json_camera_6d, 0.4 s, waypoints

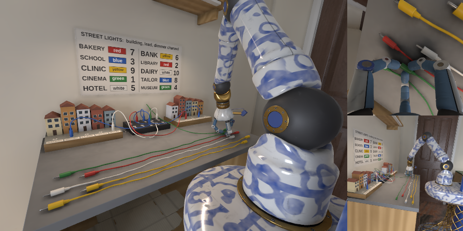R 262 91 809, 20 89 41, -79 39 -47, 18, tips 0 -21 133, 14 7 132, -13 7 133. Base. Camera 279, 4 -97 -25
{"arm": {"position": [0.262, 0.091, 0.809], "rotation": [0.574, 0.231, -0.785, -0.794, 0.390, -0.466], "gripper": 0.018, "thumb": [0.000, -0.021, 0.133], "index": [0.014, 0.007, 0.132], "middle": [-0.013, 0.007, 0.133]}, "base": [0.000, 0.000, 0.000]}

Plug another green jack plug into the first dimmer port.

{"arm": {"position": [0.263, 0.087, 0.808], "rotation": [0.574, 0.231, -0.786, -0.794, 0.391, -0.465], "gripper": 0.000, "thumb": [0.000, -0.010, 0.127], "index": [0.001, 0.001, 0.124], "middle": [0.000, 0.000, 0.123]}, "base": [0.000, 0.000, 0.000]}
